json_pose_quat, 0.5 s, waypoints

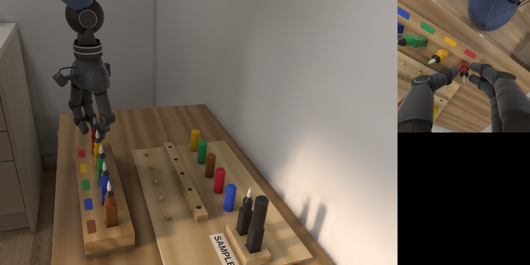R 560 110 113, 0 0 -100, -67 74 0, 23, tips 0 -23 177, 15 22 178, -15 23 178. Camera 718 -651 517, 11 87 -47, 99 -9 6
{"arm": {"position": [0.560, 0.110, 0.113], "rotation": [0.000, 0.358, -0.934, -0.001], "gripper": 0.023, "thumb": [0.000, -0.023, 0.177], "index": [0.015, 0.022, 0.178], "middle": [-0.015, 0.023, 0.178]}}

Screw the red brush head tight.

{"arm": {"position": [0.561, 0.111, 0.114], "rotation": [0.002, 0.752, -0.659, -0.001], "middle": [-0.015, 0.022, 0.178]}}
